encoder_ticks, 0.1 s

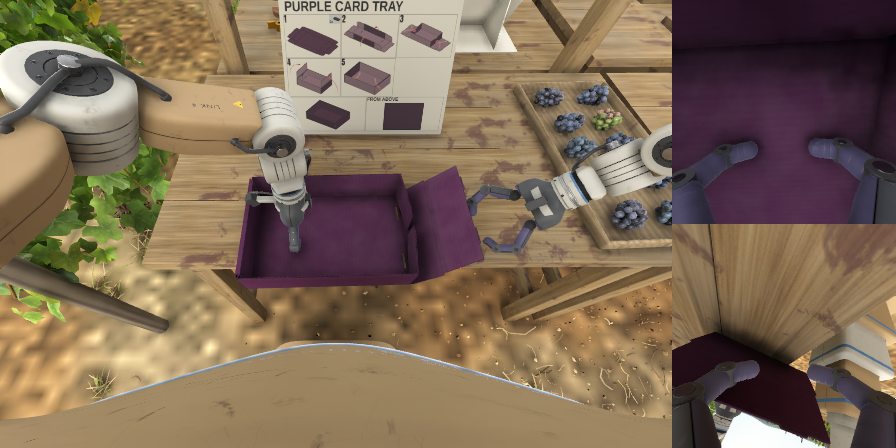R joints 76 60 -102 88 -47 30 -85, 369 -287 62, -2 65 -76, -90 -35 -27, 47, tips 0 -33 132, 0 31 130. L joints 84 -3 -117 68 -62 4 -16, 399 83 -1, 0 0 -100, 100 2 0, 49, tips 0 32 128, 0 -33 128. Torso joints 549. Base. Head 0 60. Camera 83 -2 582, 50 0 -87, 0 -100 0
2918,2730,886,3044,1518,2388,1077,47,0,-33,132,0,31,130,3003,2016,713,2817,1338,2089,1868,49,0,32,128,0,-33,128,549,0,0,2048,2047,2732

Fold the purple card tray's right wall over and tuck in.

2899,2718,890,3050,1539,2367,1090,48,0,-33,131,0,32,131,2993,2011,706,2805,1345,2088,1863,48,0,33,130,0,-32,132,549,0,0,2048,2047,2732
